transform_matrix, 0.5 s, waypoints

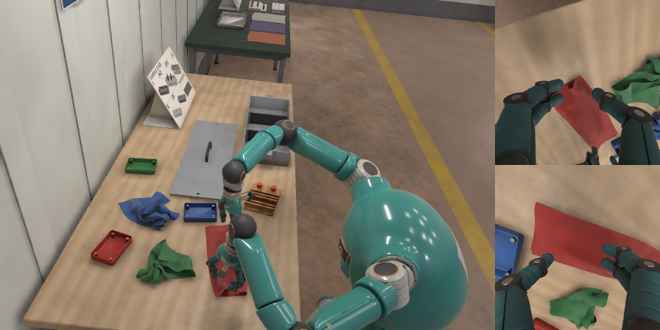R 548 -38 93, 0 -1 -100, -58 82 -1, 69, tips 0 -44 146, 12 43 147, -12 42 147. L 540 199 111, 17 -6 -98, 92 -34 18, 40, tips 0 29 145, 12 -28 146, -12 -28 146. Base. Camera 495 975 1087, 1 -81 -58, -99 -7 8
right matrix: -0.816 -0.578 0.002 0.548 -0.578 0.816 -0.006 -0.038 0.002 -0.006 -1.000 0.093; gripper: 0.069; thumb: 0.000 -0.044 0.146; index: 0.012 0.043 0.147; middle: -0.012 0.042 0.147
left matrix: 0.342 0.925 0.167 0.540 0.940 -0.337 -0.060 0.199 0.001 0.178 -0.984 0.111; gripper: 0.040; thumb: 0.000 0.029 0.145; index: 0.012 -0.028 0.146; middle: -0.012 -0.028 0.146
base: 0.000 0.000 0.000

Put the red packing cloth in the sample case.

right matrix: -0.960 -0.279 0.002 0.548 -0.279 0.960 -0.005 0.009 -0.001 -0.005 -1.000 0.066; gripper: 0.070; middle: -0.012 0.043 0.147
left matrix: 0.342 0.925 0.168 0.540 0.940 -0.337 -0.060 0.199 0.001 0.178 -0.984 0.112; thumb: 0.000 0.030 0.145; middle: -0.012 -0.029 0.146
